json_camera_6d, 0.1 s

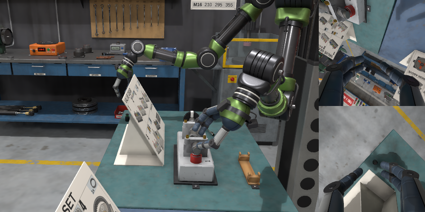R -184 -68 1552, -12 88 46, 70 -25 67, 40, tips 0 -29 146, 12 28 147, -12 28 147. L 109 80 798, -61 56 56, -3 69 -73, 36, tips 0 27 145, 12 -26 146, -12 -26 146. Base. Camera 585, 1 -95 -32
{"right": {"position": [-0.184, -0.068, 1.552], "rotation": [-0.701, -0.401, 0.590, 0.703, -0.248, 0.667], "gripper": 0.040, "thumb": [0.000, -0.029, 0.146], "index": [0.012, 0.028, 0.147], "middle": [-0.012, 0.028, 0.147]}, "left": {"position": [0.109, 0.080, 0.798], "rotation": [0.793, 0.461, 0.398, -0.033, 0.685, -0.728], "gripper": 0.036, "thumb": [0.000, 0.027, 0.145], "index": [0.012, -0.026, 0.146], "middle": [-0.012, -0.026, 0.146]}, "base": [0.000, 0.000, 0.000]}

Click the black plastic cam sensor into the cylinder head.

{"right": {"position": [-0.169, -0.021, 1.570], "rotation": [-0.588, -0.284, 0.757, 0.809, -0.180, 0.560], "gripper": 0.040, "thumb": [0.000, -0.029, 0.146], "index": [0.012, 0.028, 0.147], "middle": [-0.012, 0.028, 0.147]}, "left": {"position": [0.109, 0.080, 0.799], "rotation": [0.793, 0.461, 0.398, -0.033, 0.685, -0.728], "gripper": 0.036, "thumb": [0.000, 0.026, 0.145], "index": [0.012, -0.026, 0.147], "middle": [-0.012, -0.026, 0.146]}, "base": [0.000, 0.000, 0.000]}
